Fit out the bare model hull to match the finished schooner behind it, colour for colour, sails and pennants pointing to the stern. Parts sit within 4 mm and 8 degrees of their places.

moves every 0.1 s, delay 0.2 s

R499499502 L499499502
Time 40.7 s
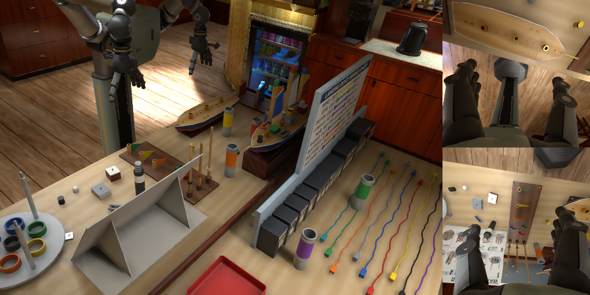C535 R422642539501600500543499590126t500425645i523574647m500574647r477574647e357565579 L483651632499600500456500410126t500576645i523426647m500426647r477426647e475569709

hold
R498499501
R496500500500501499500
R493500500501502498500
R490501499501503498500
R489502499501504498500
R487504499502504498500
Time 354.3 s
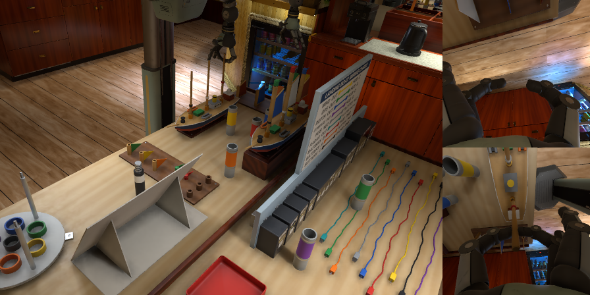C535 R514651654496600503421495561004t500486628i523577645m500508630r477579645e467547606 L603644724500600499444500583032t500526629i523397629m500476631r477397629e567546786

R500505498
R499505499
R499504500
R498504500
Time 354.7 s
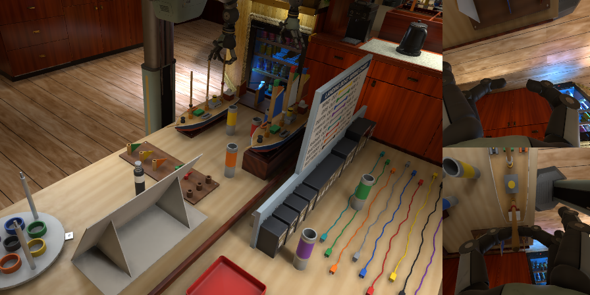C535 R514652653495600503421495561004t500486628i523577645m500508630r477579645e468548606 L603644724500600499444500583032t500526629i523397629m500476631r477397629e567546786

hold
hold
hold
R499501500
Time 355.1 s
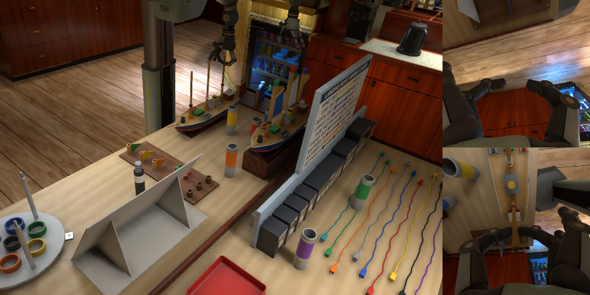C535 R514654653495600503421495561004t500486628i523577645m500508630r477579645e469549606 L603644724500600499444500583032t500526629i523397629m500476631r477397629e567546786

R499502500
R499503500
R499503500
R498503500
R498502501
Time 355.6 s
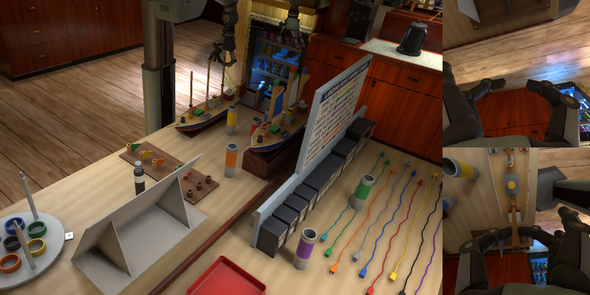C535 R514655653495600503421495561004t500486628i523577645m500508630r477579645e469549606 L603644724500600499444500583032t500526629i523397629m500476631r477397629e567546786

hold
R499500500
hold
hold
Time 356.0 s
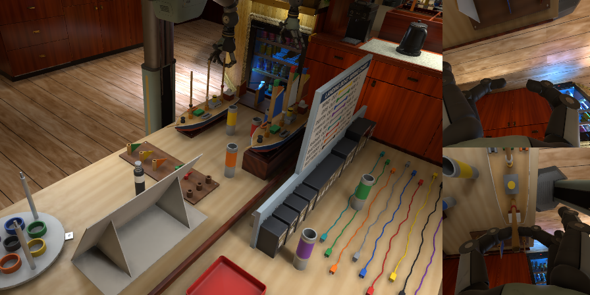C535 R514656653495600503421495561004t500486628i523577645m500508630r477579645e469550606 L603644724500600499444500583032t500526629i523397629m500476631r477397629e567546786

R498504500
R498509501
R499511501
R499509500
R499505500
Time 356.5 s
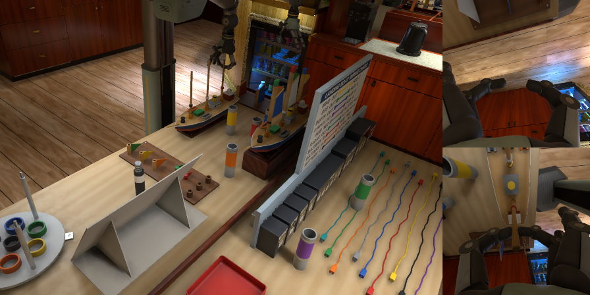C535 R514659653495600503421495561004t500486628i523577645m500508630r477579645e470552606 L603644724500600499444500583032t500526629i523397629m500476631r477397629e567546786

hold
hold
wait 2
Rt500503499m500494497
Rt500500501m500499500
